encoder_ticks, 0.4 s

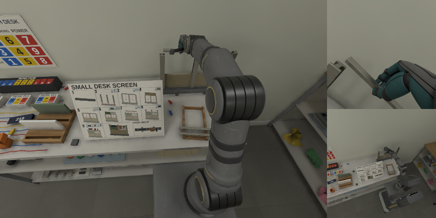R joints -5 20 -5 87 7 10 0, 666 27 304, 43 7 -90, 90 -7 43, 8, tips 12 28 105, 18 48 106, 3 49 106. Torso joints 581. Base. Camera 13 154 694, 59 -4 -81, -6 -100 0
1991,2279,1992,3037,2124,2163,2053,8,12,28,105,18,48,106,3,49,106,581,0,0,2048

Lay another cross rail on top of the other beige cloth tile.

1941,2287,1936,3054,2090,2141,2073,0,13,37,102,18,42,104,3,46,104,581,0,0,2048
